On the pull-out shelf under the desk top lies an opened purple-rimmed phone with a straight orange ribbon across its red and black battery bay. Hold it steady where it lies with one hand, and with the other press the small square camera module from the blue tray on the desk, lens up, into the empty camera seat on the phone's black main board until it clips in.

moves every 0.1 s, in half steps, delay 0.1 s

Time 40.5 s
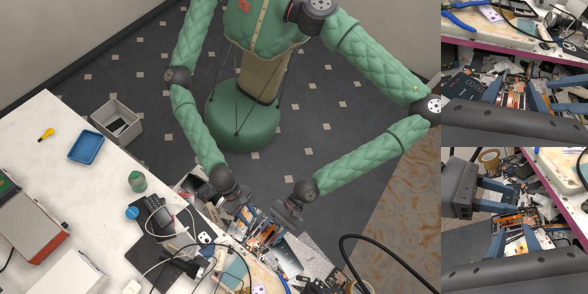C561 R552776324557564449433500426036e476750471 L564775310444557440427499568051e697697403

hold
hold
hold
hold
hold
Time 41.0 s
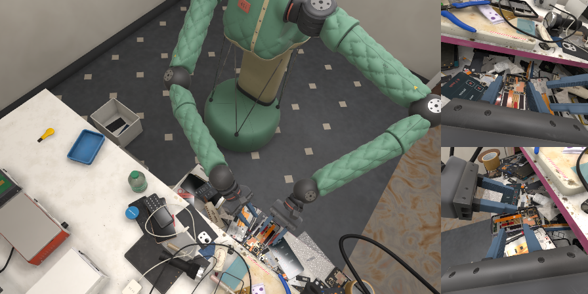C561 R552776324557564449433500426036e476750471 L564775310444557440427499568051e697697403

done
